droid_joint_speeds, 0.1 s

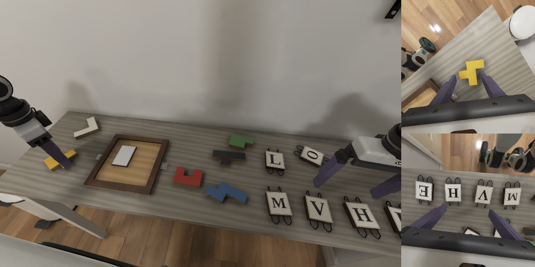R joints 101 63 -108 110 -88 81 -134, 427 -308 833, 0 0 -100, 0 100 0, 128. L joints 75 92 -86 99 89 -79 -18, 355 532 801, 0 0 -100, 43 90 0, 73. Torso joints 292. Base. Camera 147 18 1260, 66 15 -74, 23 -97 0

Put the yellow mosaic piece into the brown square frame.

[0.00, 0.00, 0.00, 0.00, 0.00, 0.00, 0.00, 0.00, -0.04, -0.01, -0.03, -0.02, -0.01, 0.07, -0.01, 0.43, 0.000, 0.000, 0.000, 0.00]
